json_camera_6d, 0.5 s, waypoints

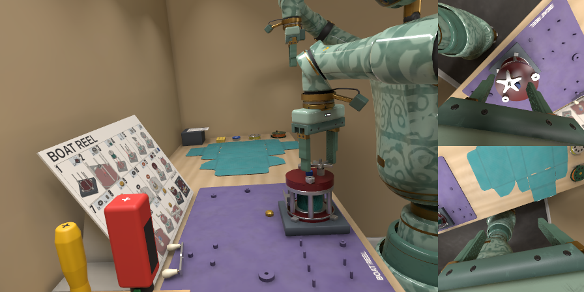R 274 -306 1070, 10 97 24, 19 -25 95, 110. L 221 35 640, 9 97 25, -87 20 -45, 68. Base. Camera 358, -10 -97 -24
{"right": {"position": [0.274, -0.306, 1.070], "rotation": [-0.976, 0.046, 0.212, 0.194, -0.254, 0.948], "gripper": 0.110}, "left": {"position": [0.221, 0.035, 0.640], "rotation": [0.487, 0.172, -0.856, -0.868, 0.198, -0.455], "gripper": 0.068}, "base": [0.000, 0.000, 0.000]}

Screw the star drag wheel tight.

{"right": {"position": [0.274, -0.306, 1.070], "rotation": [-0.976, 0.046, 0.212, 0.194, -0.254, 0.948], "gripper": 0.110}, "left": {"position": [0.223, 0.035, 0.639], "rotation": [0.990, -0.118, 0.081, 0.107, 0.236, -0.966], "gripper": 0.068}, "base": [0.000, 0.000, 0.000]}
